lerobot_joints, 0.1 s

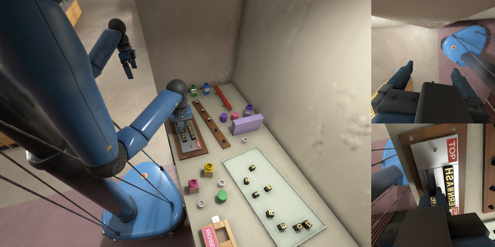R joints -23 -14 110 0 -96 -47, 325 -112 41, 0 0 -100, 94 -35 0, 17. L joints 27 -15 130 0 -113 -62, 299 329 143, 1 1 -100, -56 -83 -1, 94. Torso joints 845. Base. Camera 91 -536 629, 34 57 -75, 82 -57 -6
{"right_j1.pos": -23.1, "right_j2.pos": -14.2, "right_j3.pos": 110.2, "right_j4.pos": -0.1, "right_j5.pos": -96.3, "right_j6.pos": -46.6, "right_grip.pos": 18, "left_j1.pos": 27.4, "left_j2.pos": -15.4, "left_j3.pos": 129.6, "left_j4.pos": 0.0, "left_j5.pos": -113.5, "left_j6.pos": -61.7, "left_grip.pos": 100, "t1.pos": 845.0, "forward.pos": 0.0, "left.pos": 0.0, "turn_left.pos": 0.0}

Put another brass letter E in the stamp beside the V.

{"right_j1.pos": -23.0, "right_j2.pos": -14.3, "right_j3.pos": 109.6, "right_j4.pos": -0.1, "right_j5.pos": -95.5, "right_j6.pos": -46.7, "right_grip.pos": 0, "left_j1.pos": 27.4, "left_j2.pos": -15.4, "left_j3.pos": 129.6, "left_j4.pos": 0.0, "left_j5.pos": -113.5, "left_j6.pos": -61.7, "left_grip.pos": 100, "t1.pos": 845.0, "forward.pos": -0.1, "left.pos": 0.0, "turn_left.pos": 0.0}
